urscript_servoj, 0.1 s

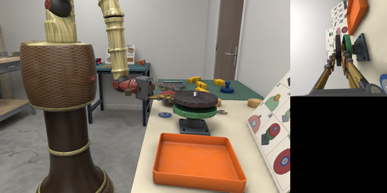R joints 21 43 66 64 1 -82 -90, 703 -267 116, 93 -38 -2, -2 1 -100, 19. Torso joints 386. Camera 799 -1010 324, -27 92 -28, 96 28 0
servoj([0.3742, 0.7466, 1.1556, 1.1164, 0.0122, -1.4348, -1.5665])
rq_move(217)
set_torso([0.386])

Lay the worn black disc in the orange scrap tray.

servoj([0.3755, 0.7145, 1.1852, 1.1052, 0.0106, -1.4353, -1.5658])
rq_move(238)
set_torso([0.382])
